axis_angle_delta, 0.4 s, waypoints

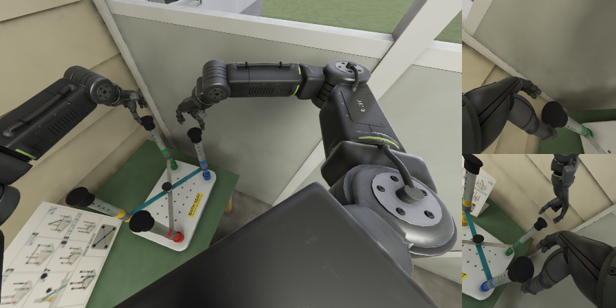R 520 -109 452, 4 1 -100, 79 61 4, 69, tips 12 -1 105, 20 80 106, 5 80 106, -8 34 55, -18 32 50. L 674 35 446, 2 -4 -100, -93 37 -3, 68, tips 12 1 105, 20 -80 105, 5 -79 105, -8 -34 55, -18 -33 50. Base. Camera 118 -36 832, 49 -28 -82, -49 -87 0

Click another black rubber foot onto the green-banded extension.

right position: 0.0 0.0 3.2; rotation: -0.04 0.84 0.53 0.1; gripper: 6.9; thumb: 0.0 0.0 0.0; index: 0.0 0.0 0.0; middle: 0.0 0.0 0.0; ring: 0.0 0.0 -0.1; little: 0.0 0.0 0.0
left position: 0.0 0.0 0.0; gripper: 6.8; thumb: 0.0 0.0 0.0; index: 0.0 0.0 0.0; middle: -0.1 -0.1 0.0; ring: 0.0 -0.1 0.0; little: 0.1 0.0 -0.1
base: 0.0 0.0 0.0
